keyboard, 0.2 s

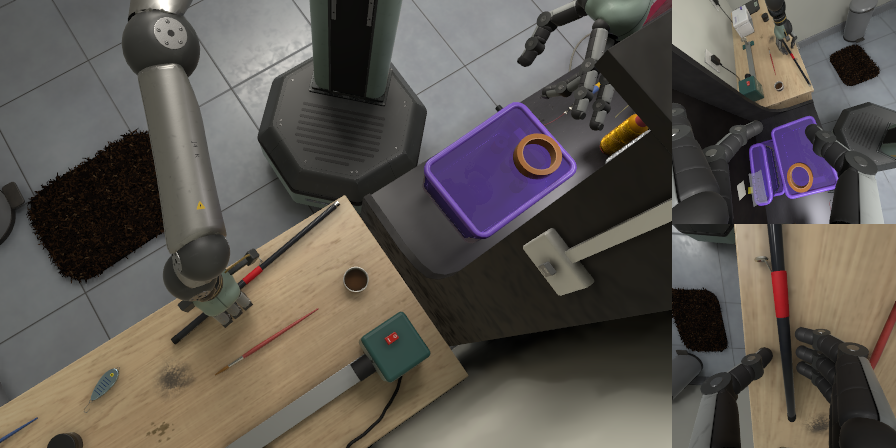R -204 993 128, 1 100 0, 66 -1 -76, 26, tips 0 -23 144, 23 21 146, 0 21 146, -23 21 146. L 280 629 382, -58 70 -42, -26 33 91, 49, tips 0 34 145, 23 -103 129, 0 -32 147, -23 -103 129. Camera 1011, 1 97 26, 100 -1 0

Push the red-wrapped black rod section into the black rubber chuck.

R> x8 thumb 0 4 -1 index 0 -3 0 middle 0 -3 0 ring 0 -3 0
